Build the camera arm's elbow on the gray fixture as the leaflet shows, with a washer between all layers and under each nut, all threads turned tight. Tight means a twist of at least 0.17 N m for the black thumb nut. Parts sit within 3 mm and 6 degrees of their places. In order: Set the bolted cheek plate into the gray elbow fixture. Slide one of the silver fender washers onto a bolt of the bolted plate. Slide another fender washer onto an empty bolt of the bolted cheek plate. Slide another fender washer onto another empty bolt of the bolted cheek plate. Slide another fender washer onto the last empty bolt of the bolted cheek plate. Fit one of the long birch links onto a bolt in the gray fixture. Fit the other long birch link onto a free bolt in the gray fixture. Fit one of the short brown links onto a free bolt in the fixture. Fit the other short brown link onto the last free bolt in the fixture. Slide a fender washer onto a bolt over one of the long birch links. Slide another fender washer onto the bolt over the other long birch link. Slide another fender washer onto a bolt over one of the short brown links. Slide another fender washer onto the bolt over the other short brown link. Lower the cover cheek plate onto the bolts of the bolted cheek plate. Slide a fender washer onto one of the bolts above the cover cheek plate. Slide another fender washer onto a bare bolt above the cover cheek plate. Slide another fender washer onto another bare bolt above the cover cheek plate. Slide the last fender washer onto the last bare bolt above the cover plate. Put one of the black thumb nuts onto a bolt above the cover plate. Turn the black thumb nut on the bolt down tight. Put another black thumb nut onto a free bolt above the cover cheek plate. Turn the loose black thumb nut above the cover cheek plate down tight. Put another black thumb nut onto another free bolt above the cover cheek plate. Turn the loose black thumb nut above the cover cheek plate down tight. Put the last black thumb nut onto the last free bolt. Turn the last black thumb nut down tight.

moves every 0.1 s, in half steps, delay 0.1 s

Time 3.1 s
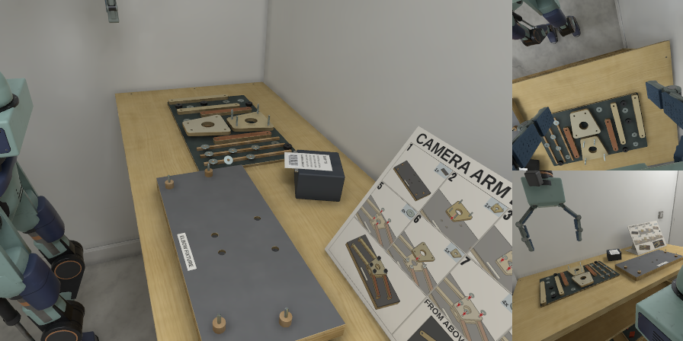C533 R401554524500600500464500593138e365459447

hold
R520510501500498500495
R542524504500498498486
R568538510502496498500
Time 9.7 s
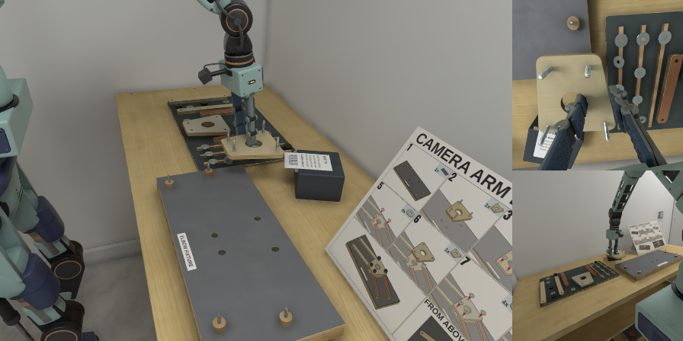C533 R498605453512599508446500584037e421484435

R504500390
R504500392
R502500392
R502500392
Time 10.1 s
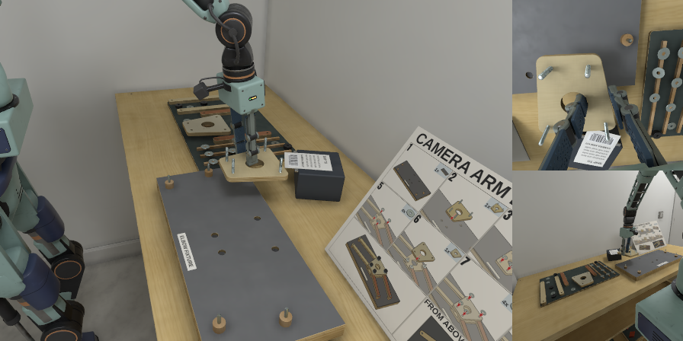C533 R499605430511599508446500584037e420484423

R504500392
R504504394
R503524410
R500546428
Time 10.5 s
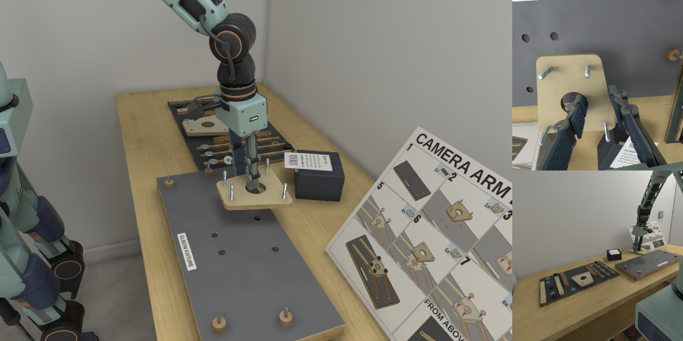C533 R500606406511599508446500584037e420487412

R500548460498500498500
R501534486
R500516500
R500506502
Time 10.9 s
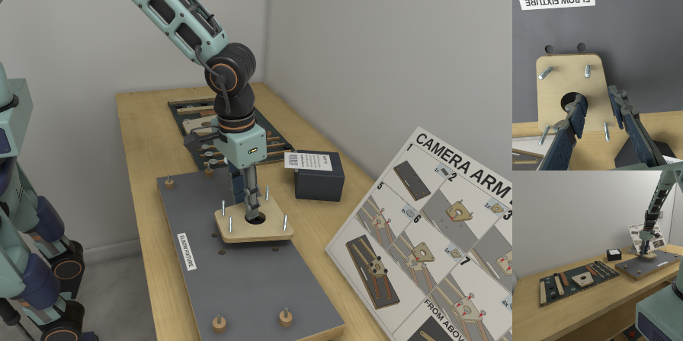C533 R500615396512599507446500584037e423493406

hold
R500500500
hold
hold
R490504491500498500500
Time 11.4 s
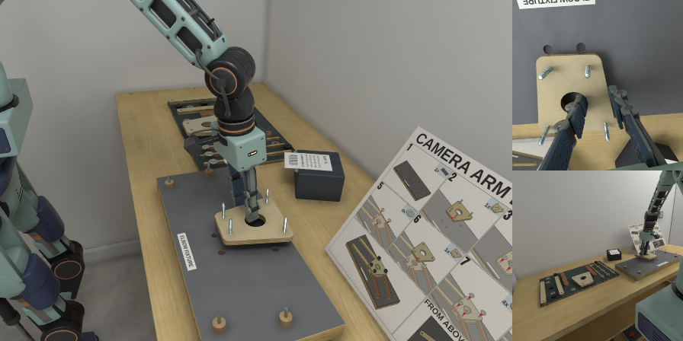C533 R500616396512599507446500584037e424493406

R483510483500496500500
R479512481502496500500
R481512485500496500500
R490510491
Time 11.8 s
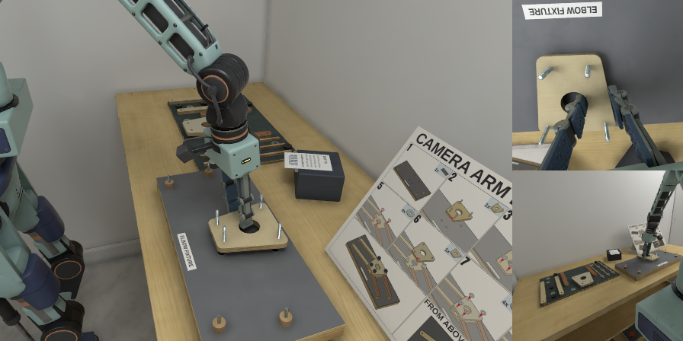C533 R496618393511599508444500583037e423493403

R498508498
R500506498
R500506500
R500504500
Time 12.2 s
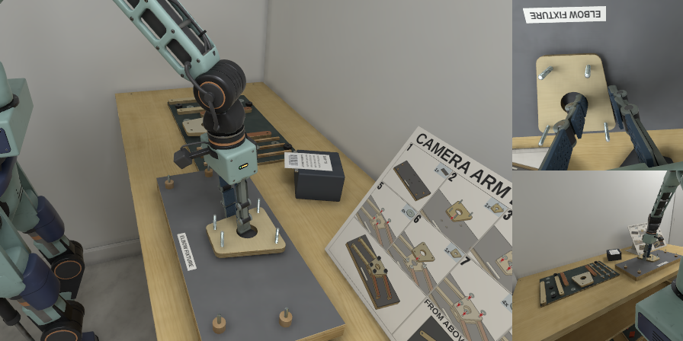C533 R496620392511599508443500582037e423494402

R500504500
R500504500
hold
hold
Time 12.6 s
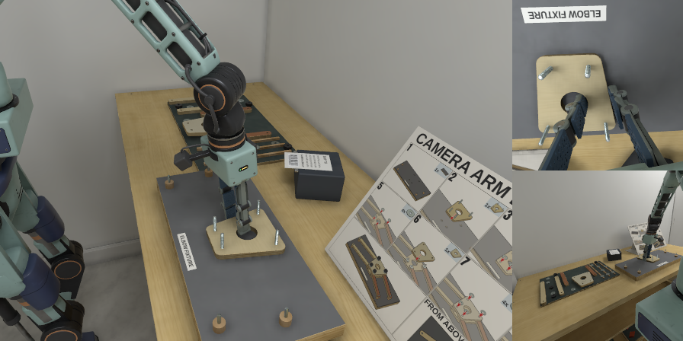C533 R496621392511599508443500582037e423495402

R500502500500500500511
hold
hold
hold
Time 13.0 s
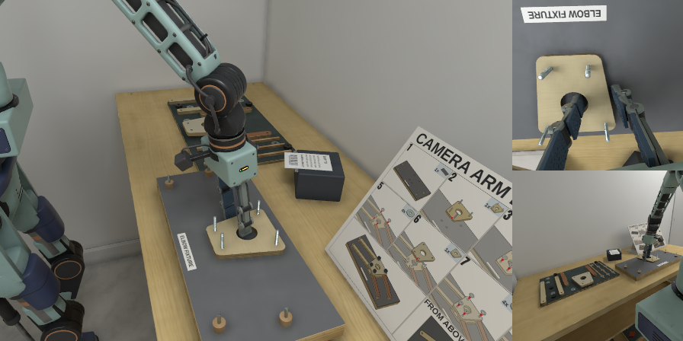C533 R496622392511599508443500582048e424495402

R500488500
R500470500
R498446506
R493424518500500502500
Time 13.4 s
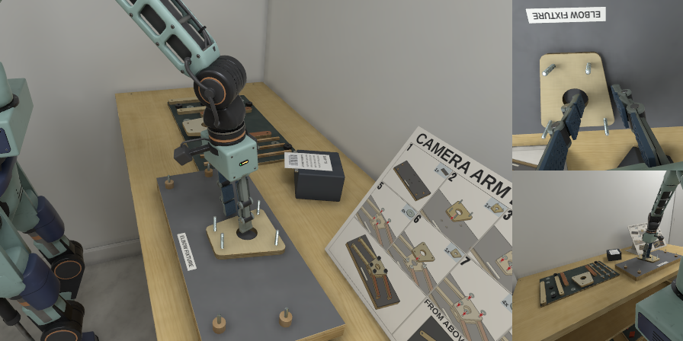C533 R496617392511599507443500582048e422493403

R488430541496498508497
R480460573491498514500
R474490595489498515496
R474500601489496517500
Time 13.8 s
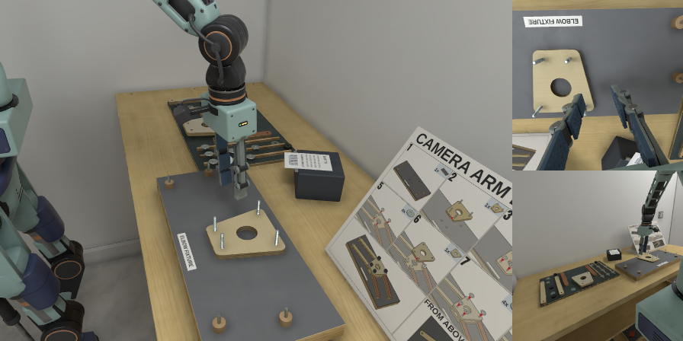C533 R492605404505600504443500582043e418485411

R472500599487496517497
R472500599487498517500
R472500601489498517500
R472500599489498517500
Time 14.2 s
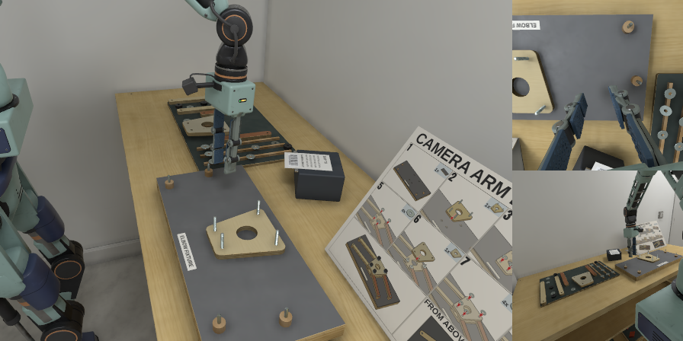C533 R486605426493600494441500581039e420484427

R472502601489498515495
R472502601487498515500
R472504599489498515497
R472512597489496517500
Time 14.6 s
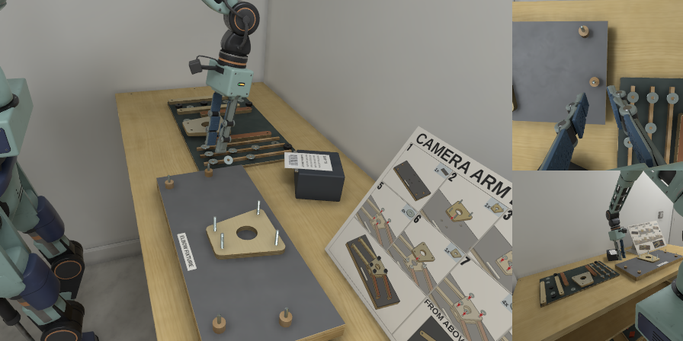C533 R480606448481597485440501580032e423487441

R478534577491498514500
R487562549494498508500
R493568524498500504500
R498550508
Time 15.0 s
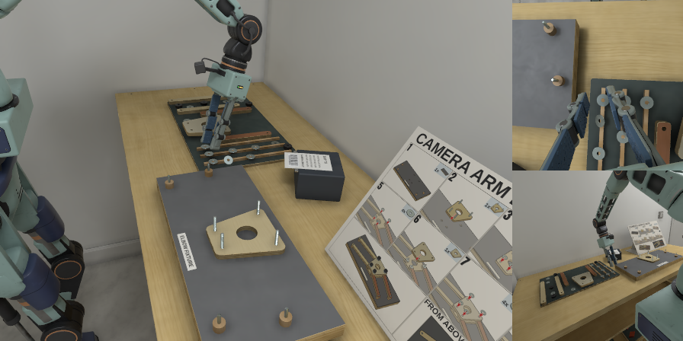C533 R476615462473594478438501579031e428496452

R500528500502500500500
hold
R500504500
hold
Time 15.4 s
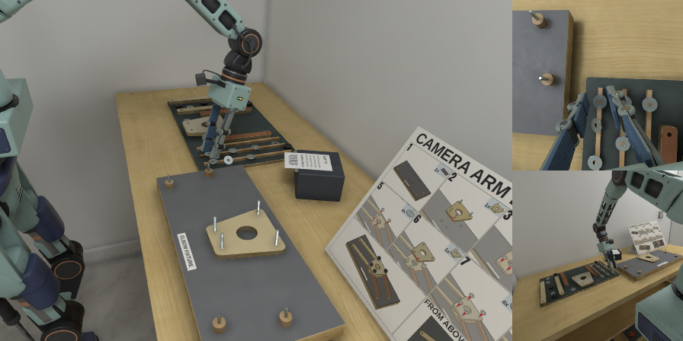C533 R476620463473594479438500579031e430501454

R500500500
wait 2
R502514498
R502528498
R502528498
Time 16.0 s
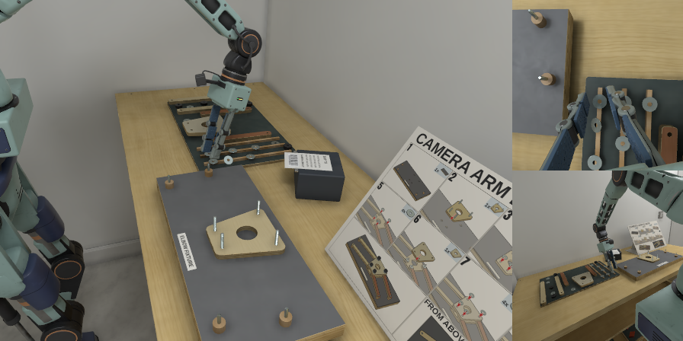C533 R476621463473594479438500579031e431501454

R500520500
R498512500
hold
hold
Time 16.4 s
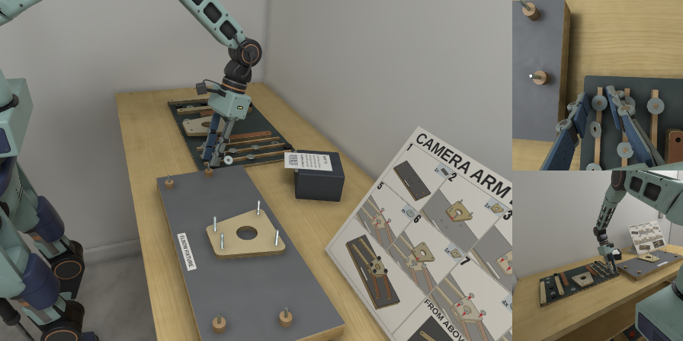C533 R476626462473594479438500579031e432504454

R500500500500500500489
hold
hold
hold
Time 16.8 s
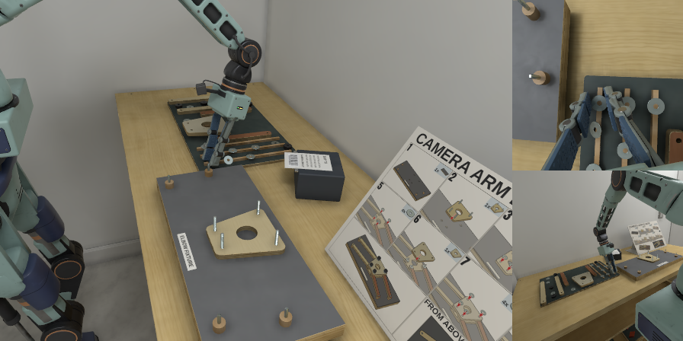C533 R476626462473594479438500579024e432504454

hold
R500500500500500500496
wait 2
R500480500
R502454500
R502424496
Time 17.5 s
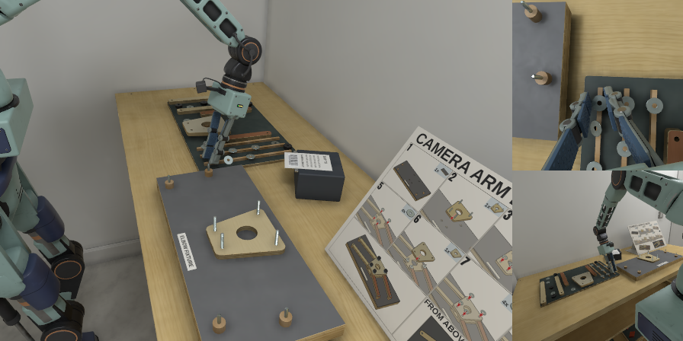C533 R476623462473594479438500579023e432503454

R507410484500498500500
R519422457500496500500
R532450430500494502500
R541478410500492502500
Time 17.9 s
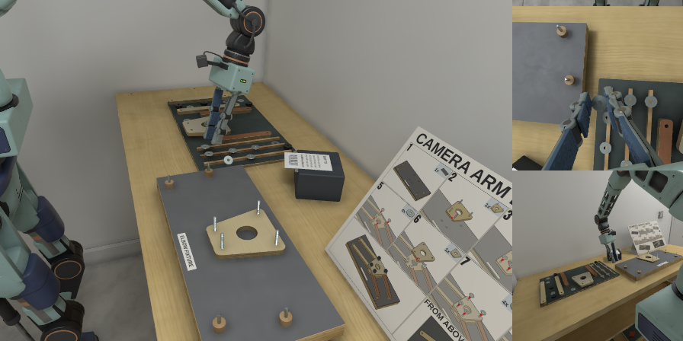C533 R479607456474594479437500577023e427494450

R546494404500490500500
R546502404498490500500
R546502404498490500500
R546502404500490498500
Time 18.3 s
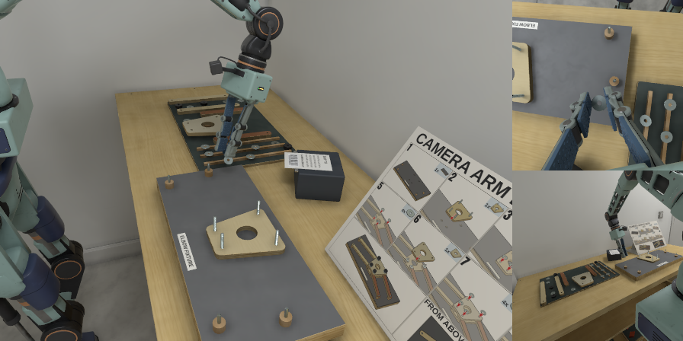C533 R489605436475594477431499573023e430496442

R544502404500490498500
R544502404500490498500
R543502406498490500500
R543500408498492500500
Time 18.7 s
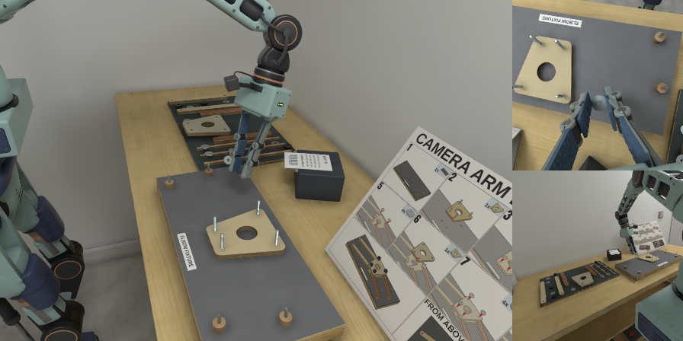C533 R498605415477594475426499567023e434502432

R539504418500492498500
R525512445500494498500
R512516473
R504512492
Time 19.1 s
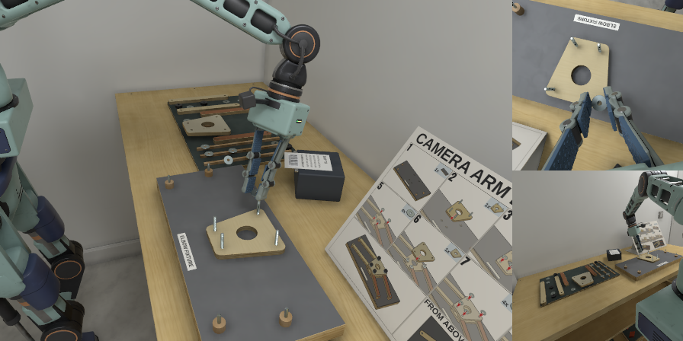C533 R505607400478594474423499564023e438511425

R502506498
hold
hold
hold
R504502502
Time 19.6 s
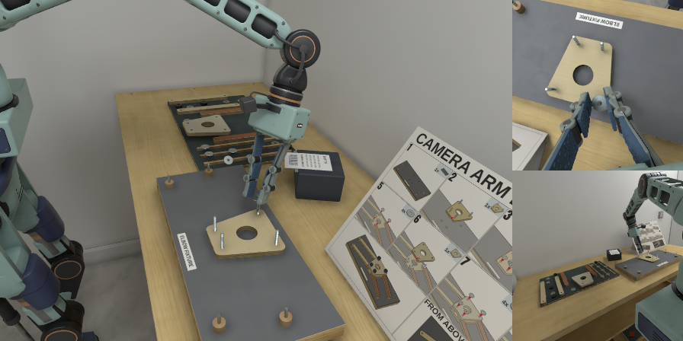C533 R506608399478594474423500564023e439512424

R506506502
R504508502
R500508500
R500508500
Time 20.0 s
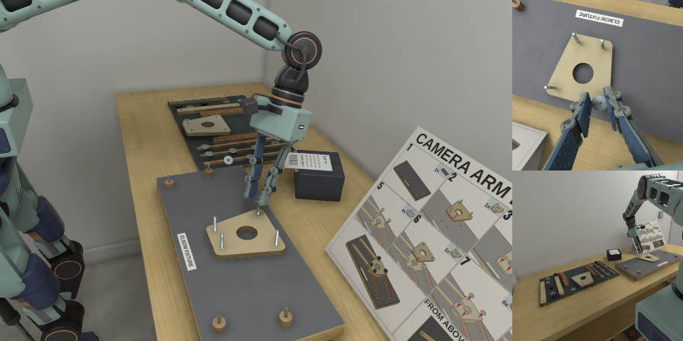C533 R506609399478594474423500564023e440513425

R500512500
R500520500
R500528500
R500532500
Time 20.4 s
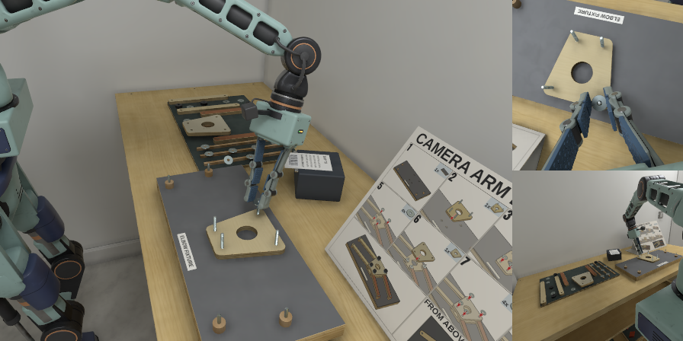C533 R506612399478594474423500564023e440515425

R500528500
R500518500
R500508500
R500504500
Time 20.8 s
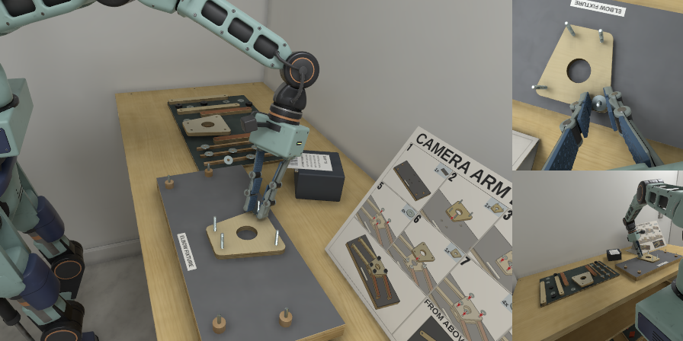C533 R506618399478594474423500564023e441518425

hold
hold
R500500500500498500510
R500500500500498500507
R500500500500500500500
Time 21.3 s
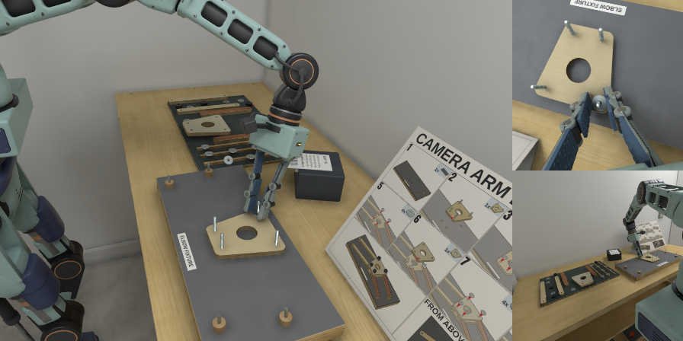C533 R506618399478594474423500563024e441518425

hold
R500498500
R500478500
R498456504
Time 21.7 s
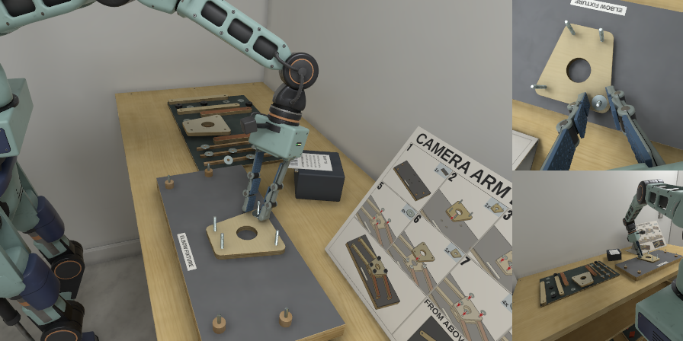C533 R506618399479594474423500563031e441518425

R491438521
R479436543500502500500
R468458570500504500500
R459486590500504502500
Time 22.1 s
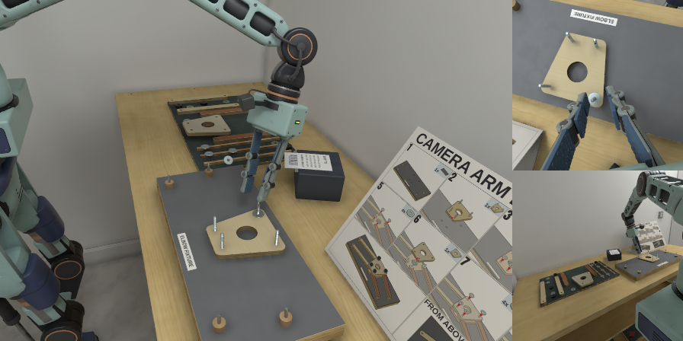C533 R504607404479594474423500564031e438509427

R456500600500504502500
R454500602500506502500e480468539
R452500599500506502500
R454502598500506500500
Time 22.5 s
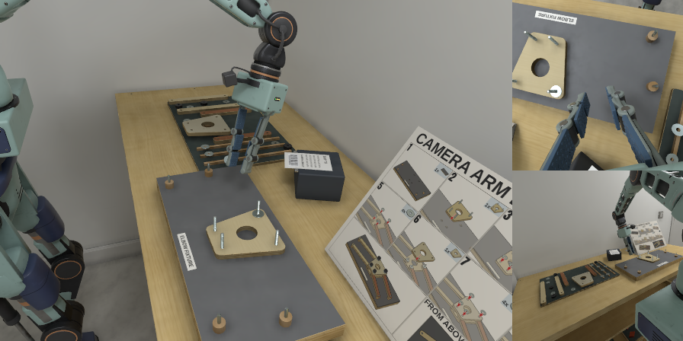C533 R495605425478594474425500566031e433499436

R454502600
R452500599500504502500
R454500600502506502500
R454502600502506500500
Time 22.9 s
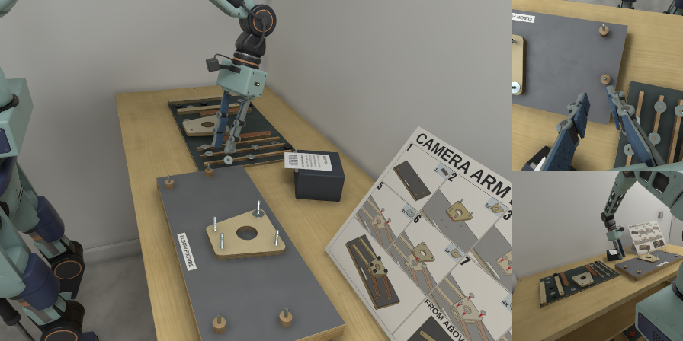C533 R485605446477594475427501569031e428494445

R456506598500504500500
R457518594500504502500
R468550568
R482574537502502500500
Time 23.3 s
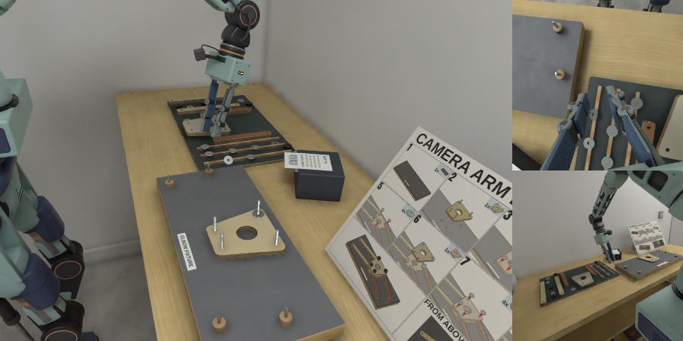C533 R475607467476594476430501571031e425493455

R493564514
R498542502
R500520498
R502508498
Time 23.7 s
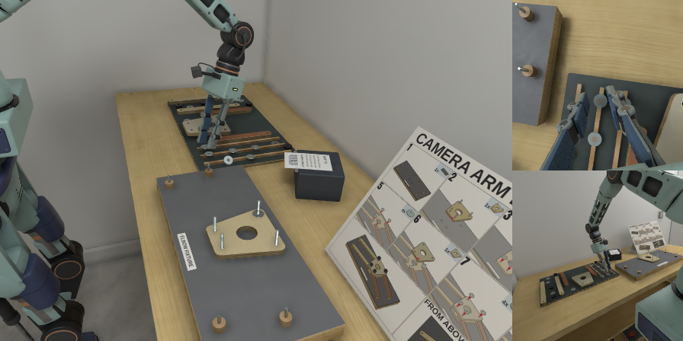C533 R472620473475594476431500572031e428500459

hold
R500500500
hold
hold
R500514500
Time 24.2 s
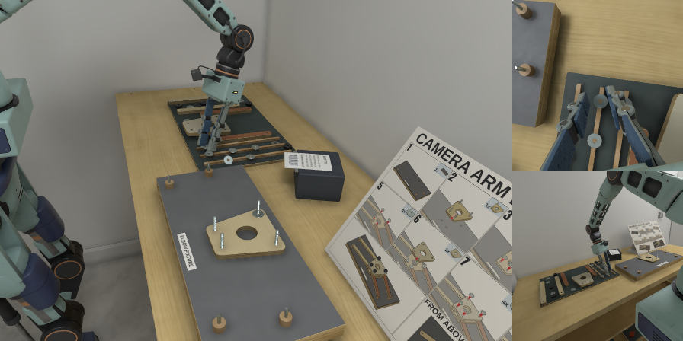C533 R473621472476594477431500572031e428500459

R498526500
R498526500
R500518500
R500510500
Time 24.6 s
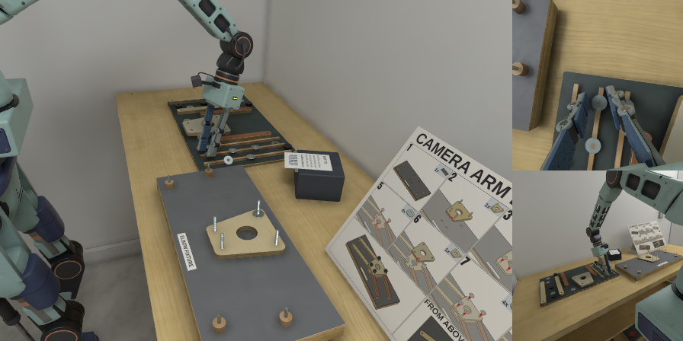C533 R472625472475594477431500572031e429502459

R500506500
hold
hold
R500498500500500500489
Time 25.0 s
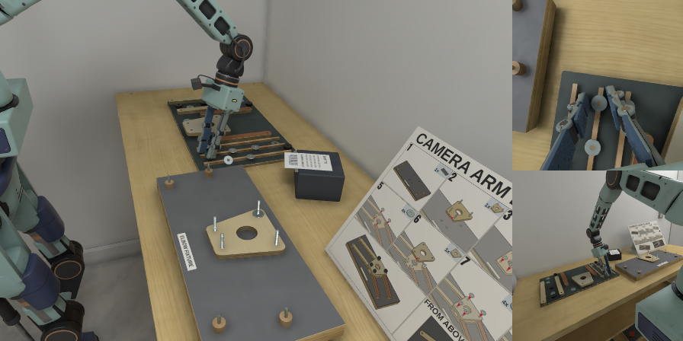C533 R472626472476594477431500572031e430503460

hold
R500500500
hold
hold
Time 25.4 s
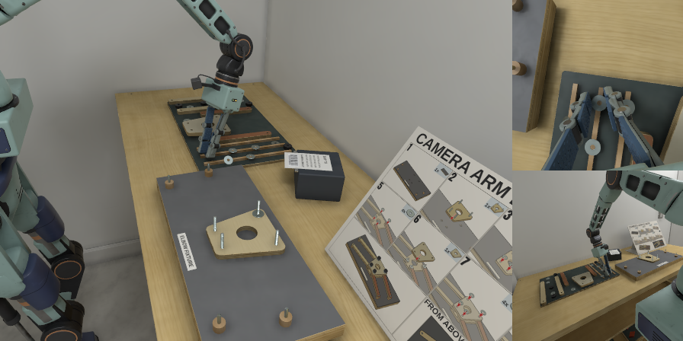C533 R472626472476594477431500572023e430503460

hold
R500482500
R500458500
R500428496
R503412488
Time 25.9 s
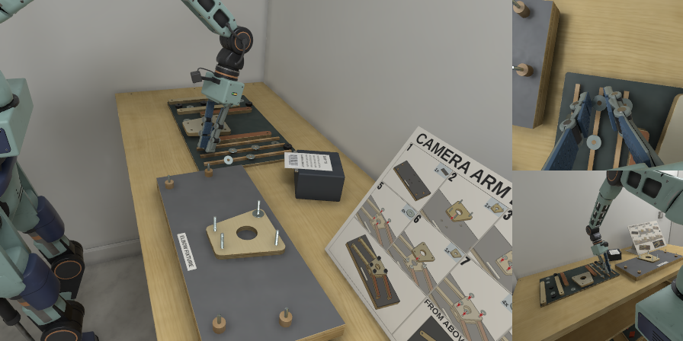C533 R472620472476594477431500572023e428501459

R506420460
R510444430
R513472409
R514492403
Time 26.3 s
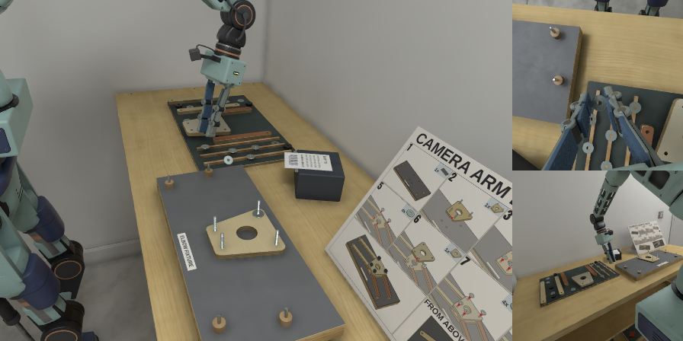C533 R474605462476594477431500572023e423491453

R514502401498498500500
R516502401
R514500399
R514500399500498500500
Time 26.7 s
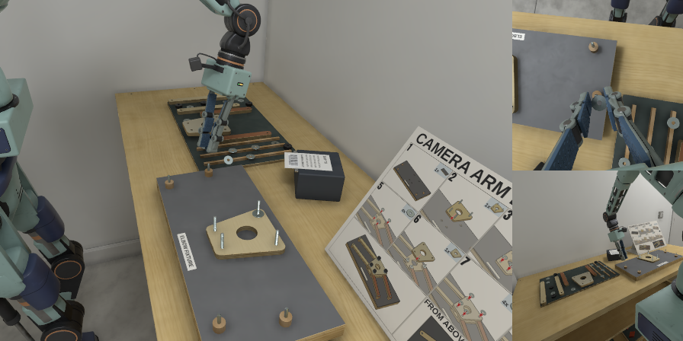C533 R477605440476594476430500572023e424489444

R514500399
R516502399
R516502399
R514502401
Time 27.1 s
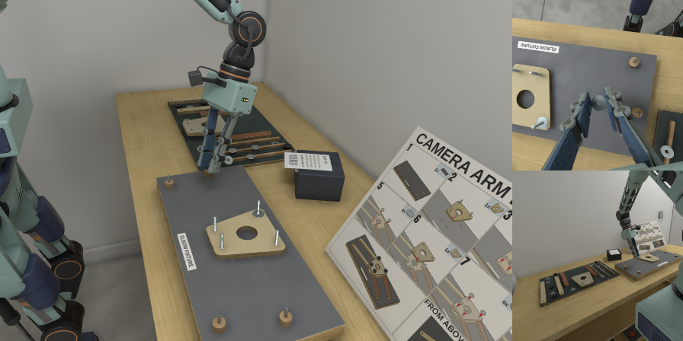C533 R480605417476594476430500571023e425489434

R514500401498498500500
R514500401
R514500405
R513502415500498498500
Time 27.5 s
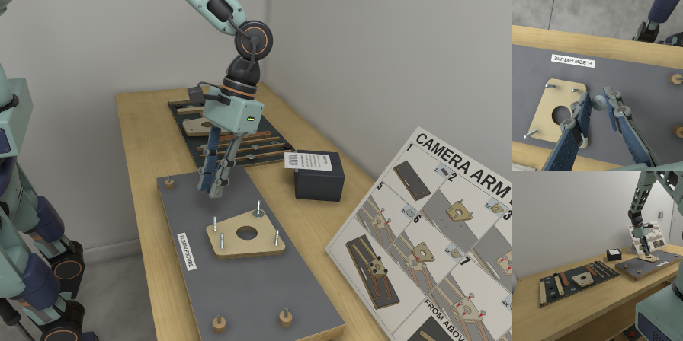C533 R483605396475594476429500570023e427492425

R507510444
R504518474
R502514494
hold
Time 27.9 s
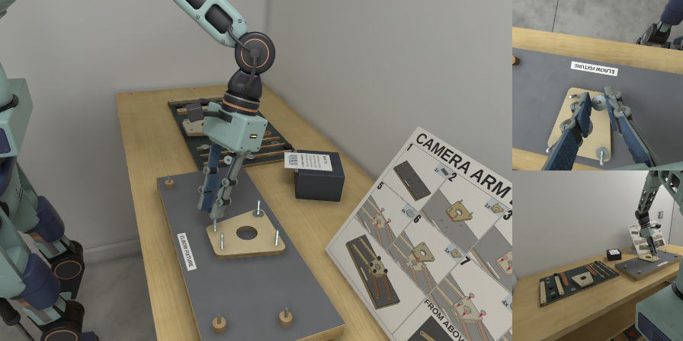C533 R485608385476594476428500570023e428495418

R500500500
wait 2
R502504500
R502508498
R502510498
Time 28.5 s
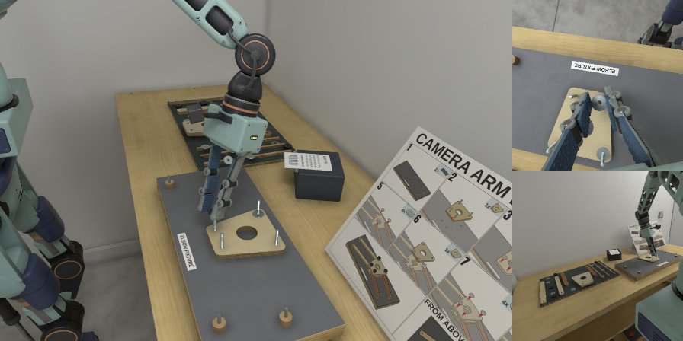C533 R485608385477594475428500570023e429495418

R500508500
R500508500
R500512500
R500522500
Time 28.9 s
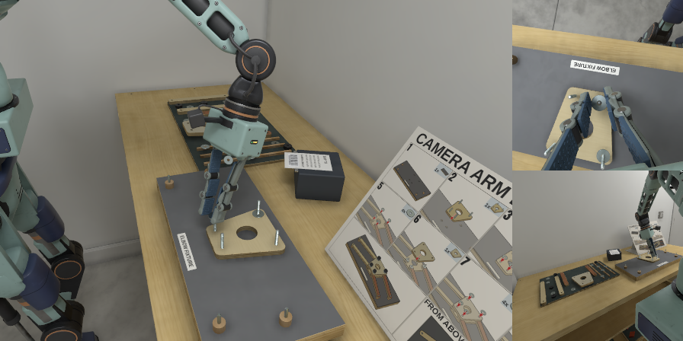C533 R485610385477594475428500570023e430497418

R500530500
R500532500
R500528500
R500518500
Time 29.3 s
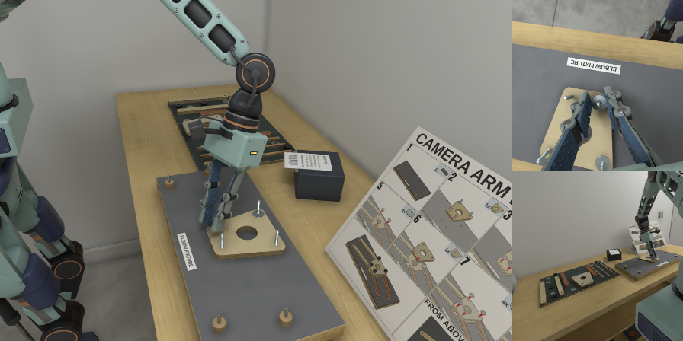C533 R485616385476594475428500570023e432500418

R500508500
R500502500
hold
hold
R500500500500500502510
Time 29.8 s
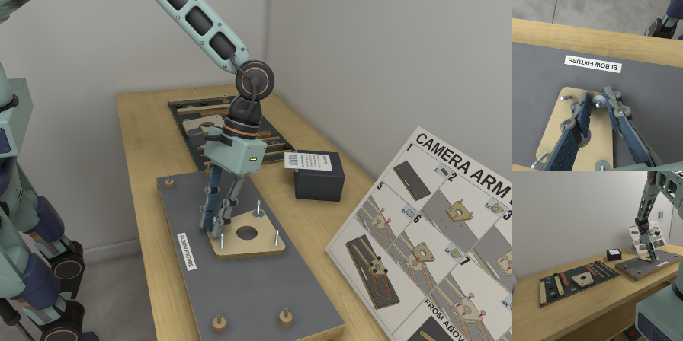C533 R485618385477594475428501570023e432501418

R500500500500500502507
hold
hold
R500490500
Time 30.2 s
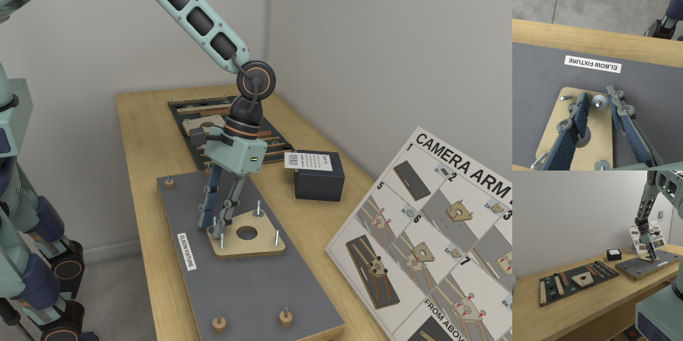C533 R485618385476594475428500570030e433501418

R500468500
R501446512
R502434536
R502446566
